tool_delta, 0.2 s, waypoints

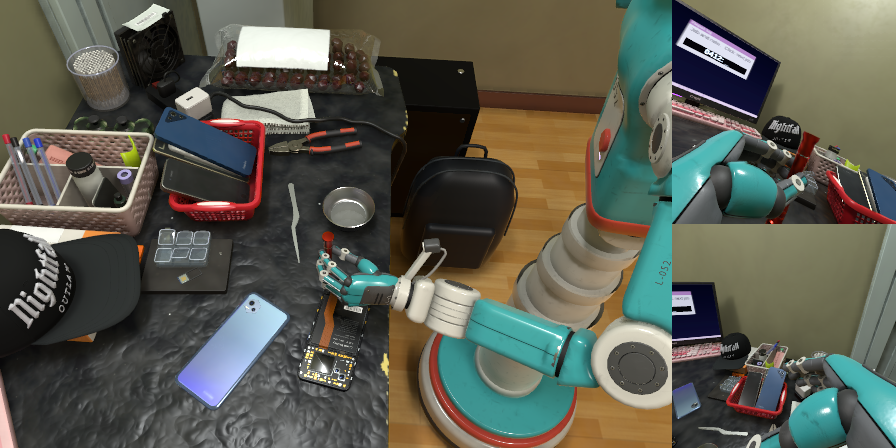R 66 288 687, -17 61 -77, -98 -5 17, 63, tips 10 -8 81, 14 69 82, 3 70 83, -8 70 80, -19 69 68. L 5 538 359, -65 5 76, 74 28 61, 6, tips 13 -26 81, 13 -43 84, 2 -40 83, -8 -38 80, -14 -26 40. Camera 632, 2 80 60, 100 -2 0

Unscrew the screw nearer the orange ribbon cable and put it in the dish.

R500500500500500500500 L499501501517495499494t498487494i500511497m500505498r500501500l501500500
